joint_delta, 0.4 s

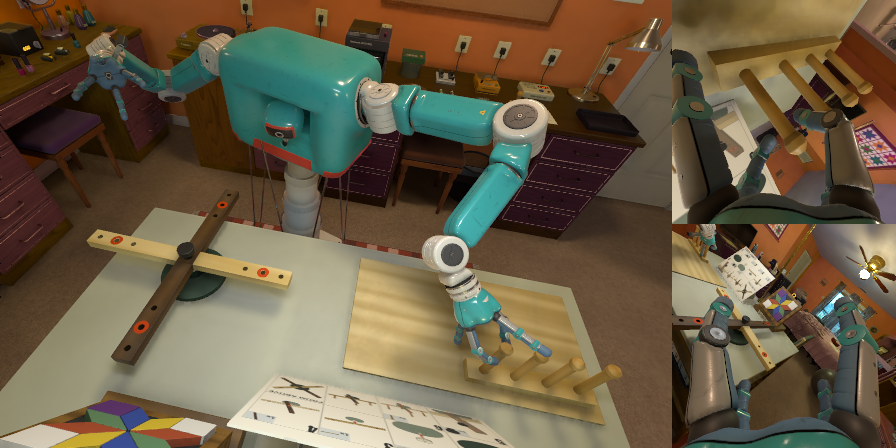R joints -2 54 33 131 116 -55 66, 372 -311 1114, 57 82 -7, 82 -57 -8, 126, tips 0 -73 123, 72 0 123, 0 72 123, -72 0 123. L joints 75 103 -101 106 -142 68 -155, 403 713 920, 26 77 -58, -94 33 1, 32, tips 0 23 123, 96 0 108, 0 -23 123, -94 0 110. Torso joints 389. Base. Camera 802 525 1510, -63 -29 -72, -49 87 8

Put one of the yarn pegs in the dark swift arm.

L499498500496500498500501t500500500i501500500m500499500r497500498 B500500500
